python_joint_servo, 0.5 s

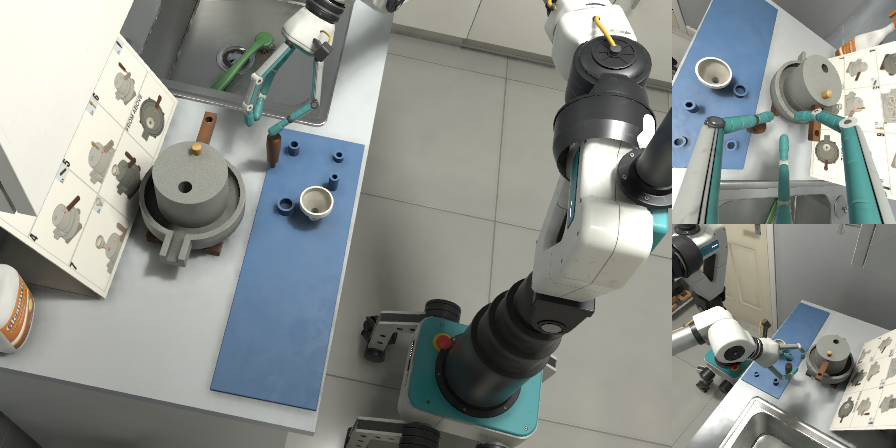R joints 83 70 -72 131 91 -56 69, 558 -129 942, 29 58 -76, 95 -22 20, 36, tips 0 -24 200, 21 12 199, -21 12 199. Torso joints 267. Base. Camera 369 587 1932, 2 -49 -87, -97 -23 11
arm.servo_j([1.443, 1.221, -1.264, 2.295, 1.596, -0.979, 1.211])
arm.gripper.move(0.036)
arm.move_thumb(0.000, -0.024, 0.200)
arm.move_index(0.021, 0.012, 0.199)
arm.move_middle(-0.021, 0.012, 0.199)
torso.move(0.267)
base.move(0.000, 0.000, 0.000)

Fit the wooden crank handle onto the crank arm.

arm.servo_j([1.355, 1.329, -1.268, 2.339, 1.598, -0.813, 1.433])
arm.move_index(0.020, 0.012, 0.199)
